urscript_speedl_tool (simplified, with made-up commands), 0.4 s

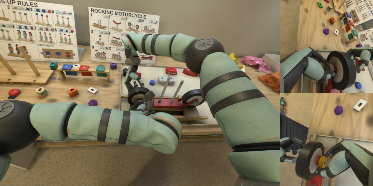R 42 360 342, 62 39 -68, -56 83 -4, 24, tips 13 14 105, 13 64 106, 5 37 58. L 46 359 278, 25 32 91, 77 -64 2, 9, tips 14 -24 104, 13 -54 105, 6 -37 52. Base. Head -25 31. Camera 454, 9 73 68, 99 -13 0

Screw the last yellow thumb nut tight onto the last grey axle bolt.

right: speedl(in_tool([0.000, -0.006, 0.002, -1.05, -0.02, -1.07]), a=5)
right: rq_move(181)
right: set_thumb([0.001, 0.004, 0.000])
right: set_index([0.000, 0.000, 0.000])
right: set_middle([0.000, -0.001, 0.007])
left: speedl(in_tool([0.000, -0.002, 0.000, -0.45, 0.03, -0.96]), a=5)
left: rq_move(255)
left: set_thumb([0.000, 0.000, 0.000])
left: set_index([0.000, 0.000, 0.000])
left: set_middle([0.000, 0.000, 0.000])
set_base([0.000, 0.000, 0.000])
set_head([0.00, 0.00])
